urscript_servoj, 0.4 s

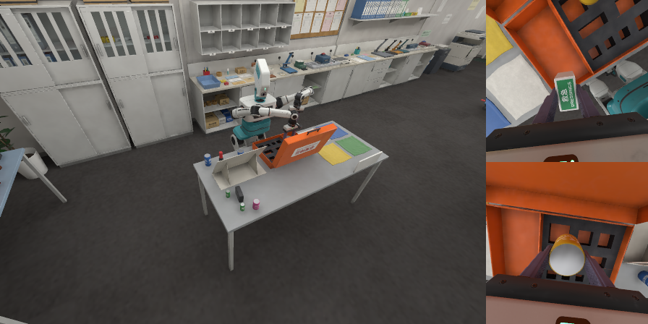R joints 120 -5 -111 62 -53 86 -120, 484 54 172, -1 0 -100, -1 -100 0, 73. L joints 139 62 -107 127 124 -98 39, 304 247 210, 0 0 -100, -43 -90 0, 43. Torso joints 229. Base. Camera 1536 -1000 1228, -64 37 -68, 47 88 3
servoj([2.0908, -0.0864, -1.9336, 1.0740, -0.9194, 1.5071, -2.0936]) # right
rq_move(109) # right
servoj([2.4310, 1.0794, -1.8642, 2.2171, 2.1681, -1.7181, 0.6783]) # left
rq_move(169) # left
set_torso([0.229])
set_base([0.000, 0.000, 0.0000])

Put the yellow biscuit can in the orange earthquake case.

servoj([1.9828, -0.2015, -1.9577, 0.9259, -0.9666, 1.4696, -2.1215]) # right
rq_move(129) # right
servoj([2.4274, 1.1472, -1.8541, 2.2282, 2.1498, -1.7609, 0.5782]) # left
rq_move(188) # left
set_base([0.000, 0.000, -0.0003])
